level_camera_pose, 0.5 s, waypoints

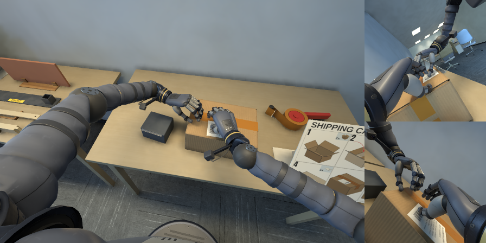R 119 531 407, -16 78 61, -19 -63 75, 28, tips 16 24 125, 21 66 125, 4 67 125, -12 67 121, -27 69 109. L 47 535 420, 61 68 -40, -64 73 26, 30, tips 15 -28 123, 21 -73 125, 4 -74 125, -13 -74 121, -28 -76 109. Base. Head 12 53. Camera 694, 0 79 61, 100 0 0
R530633352484578561481437575028t500500500i500500500m500500500r500500500l500500500 L512634355561568460436573526030t500500500i500500500m500500500r500500500l500500500 B500500500 E500500

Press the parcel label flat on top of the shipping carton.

R538636350484578561481437575025t499503500i501500500 L512635354561568460436573526046t499516502m500501500
